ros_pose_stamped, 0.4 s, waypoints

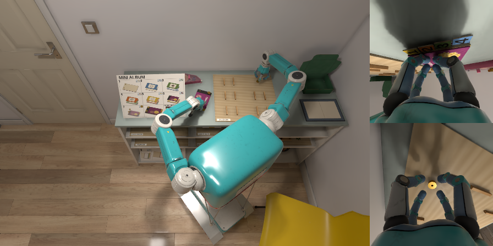R 409 -668 47, -1 -1 -100, -51 86 0, 37, tips 0 -25 123, 25 0 123, 0 25 123, -25 0 123. L 488 -182 29, 24 -59 -78, 51 76 -41, 12, tips 0 13 123, 12 0 124, 0 -13 123, -12 0 123. Base. Camera -200 444 1327, 42 -29 -86, -59 -81 -1
right_pose: {position: {x: 0.4089, y: -0.6684, z: 0.0470}, orientation: {x: 0.263, y: -0.965, z: 0.004, w: 0.004}}
right_gripper: {position: 0.0368}
right_thumb: {thumb_x: 0.0000, thumb_y: -0.0251, thumb_z: 0.1229}
right_index: {index_x: 0.0249, index_y: 0.0000, index_z: 0.1226}
right_middle: {middle_x: 0.0000, middle_y: 0.0250, middle_z: 0.1228}
right_ring: {ring_x: -0.0248, ring_y: 0.0000, ring_z: 0.1226}
left_pose: {position: {x: 0.4882, y: -0.1818, z: 0.0288}, orientation: {x: 0.218, y: 0.916, z: -0.273, w: 0.195}}
left_gripper: {position: 0.0120}
left_thumb: {thumb_x: 0.0000, thumb_y: 0.0129, thumb_z: 0.1231}
left_index: {index_x: 0.0125, index_y: 0.0000, index_z: 0.1236}
left_middle: {middle_x: 0.0000, middle_y: -0.0125, middle_z: 0.1232}
left_ring: {ring_x: -0.0122, ring_y: 0.0000, ring_z: 0.1233}
base: {forward: 0.0000, left: 0.0000, turn_left: 0.000}

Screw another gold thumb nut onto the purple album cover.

right_pose: {position: {x: 0.4111, y: -0.6552, z: 0.0270}, orientation: {x: 0.259, y: -0.966, z: 0.004, w: 0.007}}
right_thumb: {thumb_x: 0.0000, thumb_y: -0.0253, thumb_z: 0.1230}
right_index: {index_x: 0.0248, index_y: 0.0000, index_z: 0.1229}
right_middle: {middle_x: 0.0000, middle_y: 0.0254, middle_z: 0.1229}
right_ring: {ring_x: -0.0256, ring_y: 0.0000, ring_z: 0.1227}
left_pose: {position: {x: 0.4872, y: -0.1819, z: 0.0251}, orientation: {x: 0.219, y: 0.917, z: -0.270, w: 0.194}}
left_gripper: {position: 0.0144}
left_thumb: {thumb_x: 0.0000, thumb_y: 0.0155, thumb_z: 0.1248}
left_index: {index_x: 0.0212, index_y: 0.0000, index_z: 0.1264}
left_middle: {middle_x: 0.0000, middle_y: -0.0132, middle_z: 0.1238}
left_ring: {ring_x: -0.0126, ring_y: 0.0000, ring_z: 0.1235}
base: {forward: -0.0003, left: 0.0000, turn_left: 0.000}
